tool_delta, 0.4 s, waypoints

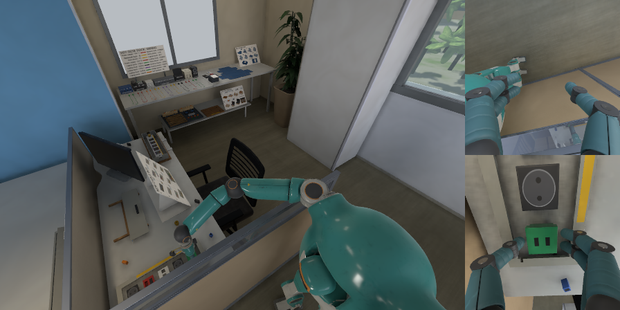R -235 1032 402, 0 100 1, -54 0 84, 57, tips 0 -38 145, 12 36 147, -12 37 147. L 137 696 -74, -1 100 -1, -98 -1 -20, 73, tips 0 46 145, 12 -44 147, -12 -44 147. Base. Camera 1815, -2 66 75, 100 3 0

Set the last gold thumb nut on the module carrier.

R500500501500500500490t500505500i500495500m500495500 L500500500500500500501t500501500i500499500m500500500 B500500500
